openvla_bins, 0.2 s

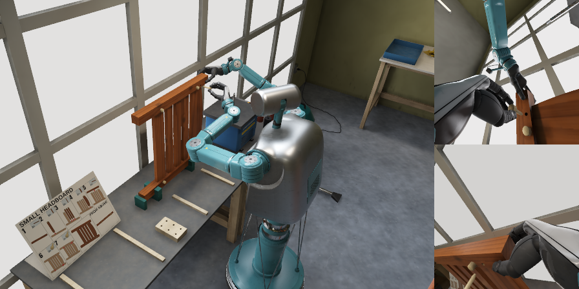R -82 -359 2067, -52 72 -46, -85 -35 40, 38, tips 16 18 124, 22 72 126, 5 72 126. L -29 -298 1992, -85 -36 38, -49 81 -31, 9, tips 15 -33 124, 21 -60 126, 4 -54 124. Base. Camera 1474, 6 -81 -59

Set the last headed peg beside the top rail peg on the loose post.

128 128 128 128 128 128 63 128 128 128 128 128 128 128 128 128 128 128 128 128 128 128 0 129 127 127 128 130 127 128 129 128 128 128 128
